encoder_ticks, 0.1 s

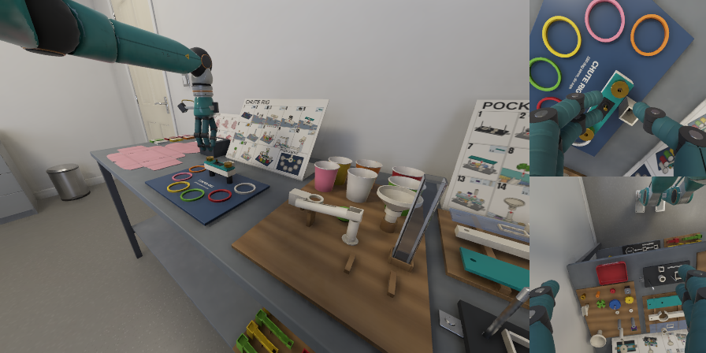R joints 99 103 -54 124 124 -106 -39, 285 -332 370, 0 0 -100, 0 100 0, 126, tips 0 -75 146, 12 74 147, -12 74 147. L joints 54 83 -46 60 -89 86 29, 449 616 126, 0 0 -100, 78 63 0, 32, tips 0 25 145, 12 -24 146, -12 -24 147. Torso joints 481. Base. Head 46 24. Camera 172 66 270, 64 66 -41, 72 -70 0
3173,3225,1428,3463,3464,837,1606,126,0,-75,146,12,74,147,-12,74,147,2664,2994,1521,2736,1040,3030,2376,32,0,25,145,12,-24,146,-12,-24,147,481,0,0,2048,2570,2321

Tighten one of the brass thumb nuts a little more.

3173,3225,1428,3462,3463,837,1606,126,0,-75,146,12,74,147,-12,74,147,2651,2976,1516,2706,1036,3007,2457,33,0,25,145,12,-25,146,-12,-24,147,481,0,0,2048,2569,2321
